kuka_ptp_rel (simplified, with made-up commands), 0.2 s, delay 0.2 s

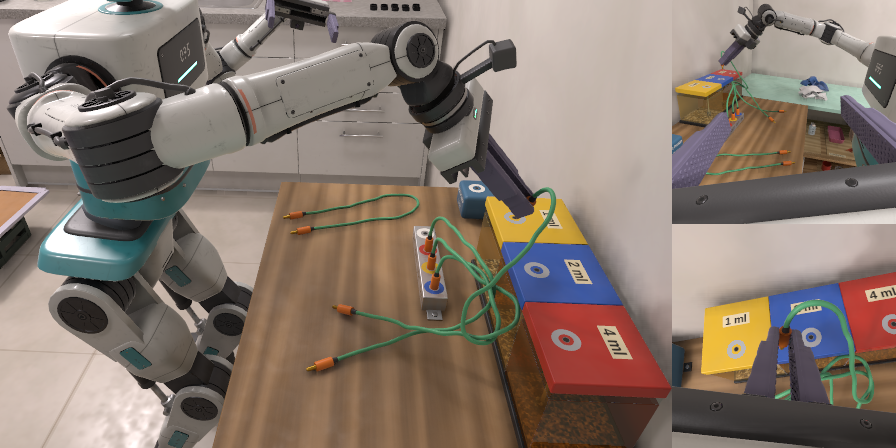R joints 110 48 -99 86 -100 61 -121, 678 -270 239, 67 8 -74, -17 -95 -26, 12. L joints -8 51 46 115 -37 89 -34, 312 279 306, 19 -98 -7, -95 -20 24, 128. Torso joints 312. Base. Camera 482 -857 603, -7 81 -58, 100 9 1

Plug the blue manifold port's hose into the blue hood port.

R: PTP_REL {A1 -2.09, A2 0.38, A3 -2.00, A4 0.88, A5 -7.12, A6 -3.12, A7 0.25}
R: GRIP(0.0)
